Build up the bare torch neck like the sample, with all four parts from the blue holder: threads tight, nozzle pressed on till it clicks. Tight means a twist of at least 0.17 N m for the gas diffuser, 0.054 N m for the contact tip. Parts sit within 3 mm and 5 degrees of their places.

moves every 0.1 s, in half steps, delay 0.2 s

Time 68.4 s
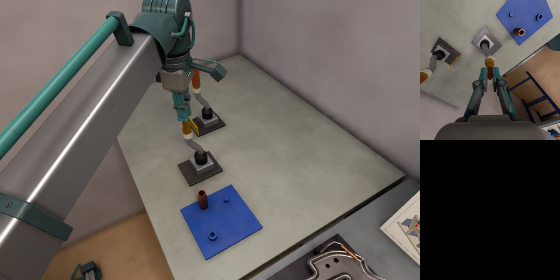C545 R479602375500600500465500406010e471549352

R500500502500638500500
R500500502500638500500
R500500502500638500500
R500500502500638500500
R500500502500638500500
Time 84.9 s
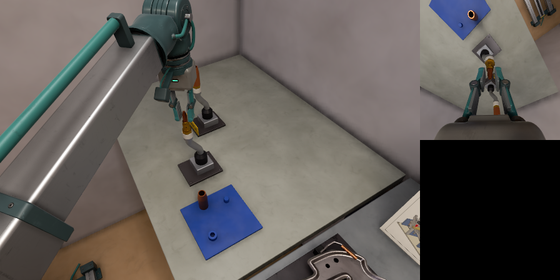C545 R479603376500600500400500507019e471550353

R500500500500372500500
R500500500500388500481
R500500500500458500500
R500500500500540500500
R500500500500600500500
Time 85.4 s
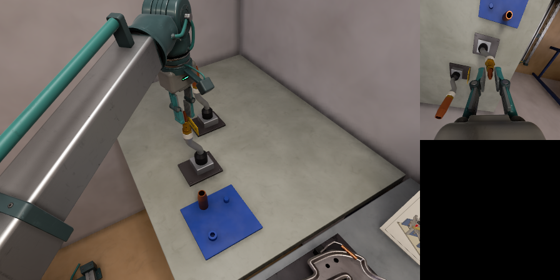C545 R479603376500600500433500426019e471550353

R500500500500622500500
R500500500500628500500
R500500500500628500500
R500500500500628500500
R500500500500628500500
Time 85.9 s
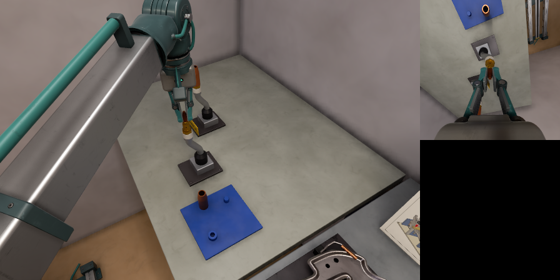C545 R479603376500600500400500490010e471550352

R500500500500628500500
R500500500500628500500
R500500500500628500500
R500500500500628500500
R500500500500628500500
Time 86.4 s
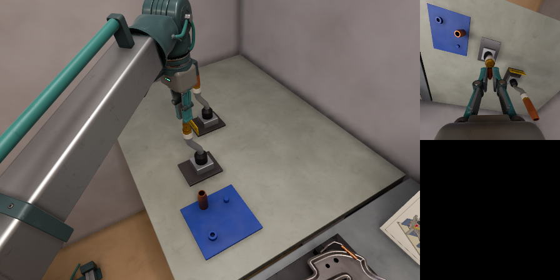C545 R479603376500600500436500576010e471550352

R500500500498628500500
R500500500498628500500
R500500500500628500500
R500500500500628498500
R500500500500626500500
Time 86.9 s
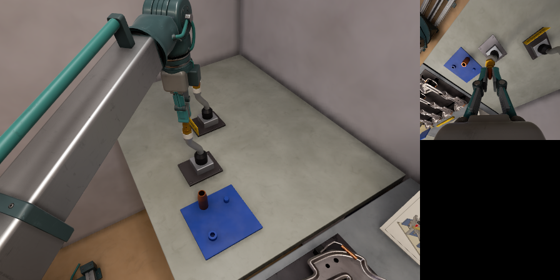C545 R479603376499600500526500596010e471550352

R500500500500616500500
R500500500500604500500
R500500500500594500500
R500500500500586500500
R500500500500560500500
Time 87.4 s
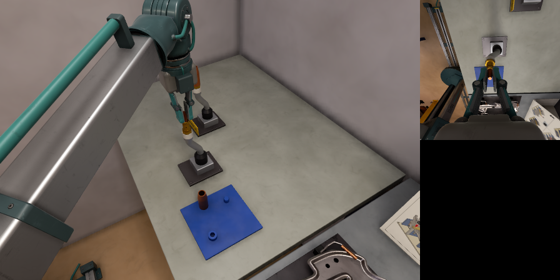C545 R479603376500600500591500541010e471550352

hold
hold
hold
hold
R500500500500500500517
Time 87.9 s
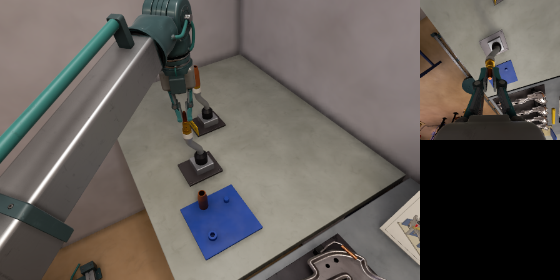C545 R479603376500600500600500510009e471550352

hold
hold
hold
hold
hold
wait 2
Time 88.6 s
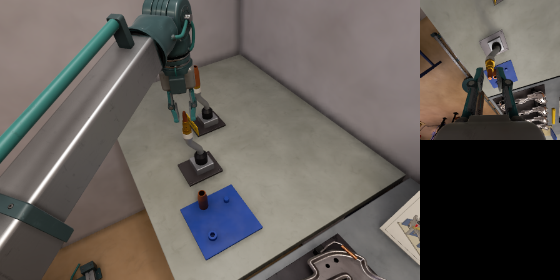C545 R479603376500600500600500510027e471550352

R500476500
R503458494502502500503
R508464467512508499500
R514492436524516495505
R518524417534520494500
R520544415535522494503
R521560421538522495500
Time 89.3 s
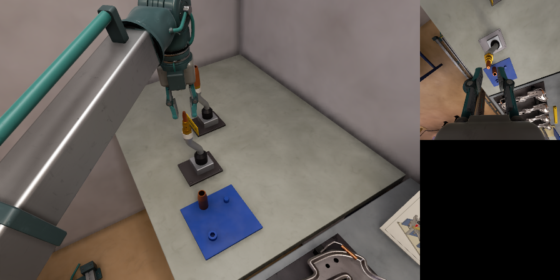C545 R480598371501600506600499505032e471546344

R520570429538522495503
R516576436538520495500
R515582442538520495503
R512588452538520497500
R509592461538518497500
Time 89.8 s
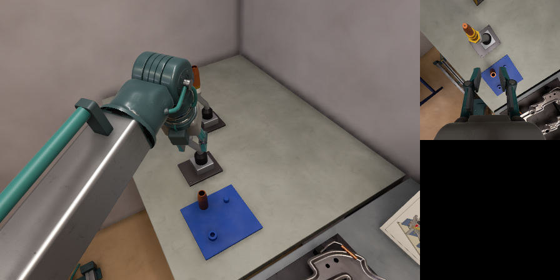C545 R485610354508594533599496488038e470561313

R509586473534516498500
R504576481528512499500
R503558492518506500500
R500542496508502499505
R500524498
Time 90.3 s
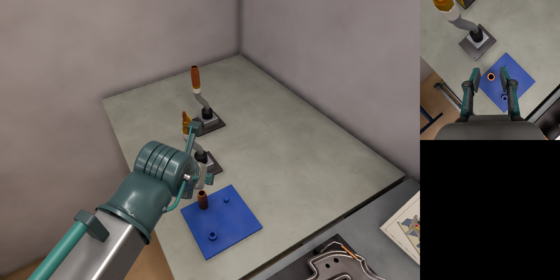C545 R487629346515582555597499475041e468583292

R500512500
R500504500500500500500
R500500500500500500497
R500500500
hold
